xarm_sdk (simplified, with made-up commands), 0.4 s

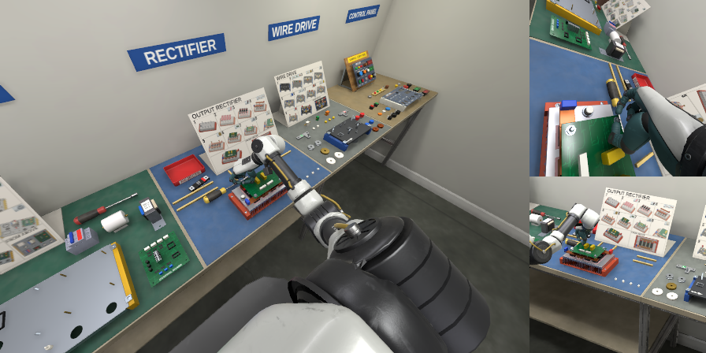R 509 -307 81, 5 7 -100, 61 79 9, 7, tips 18 30 107, 22 61 108, 6 45 63, -10 42 57, -22 42 51. Base. Head -39 48. Camera 53 -54 698, 52 -42 -75, -63 -77 0
arm.set_servo_cartesian([508.9, -306.7, 81.5, 174.8, -0.1, 142.5])
arm.set_gripper_position(64)
arm.move_thumb(17.6, 30.5, 106.6)
arm.move_index(21.8, 60.8, 108.1)
arm.move_middle(6.2, 44.6, 63.0)
arm.move_ring(-10.4, 42.0, 56.5)
arm.move_little(-22.3, 42.0, 51.2)
base.move(0.0, 0.0, 0.0)
head.move(-39.3, 48.0)

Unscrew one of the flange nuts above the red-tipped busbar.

arm.set_servo_cartesian([508.9, -309.9, 82.5, 175.3, -0.2, 123.2])
arm.set_gripper_position(80)
arm.move_thumb(17.5, 29.3, 107.0)
arm.move_index(22.1, 61.6, 108.1)
arm.move_middle(6.2, 44.1, 62.9)
arm.move_ring(-10.2, 42.0, 56.4)
arm.move_little(-21.5, 41.5, 50.9)
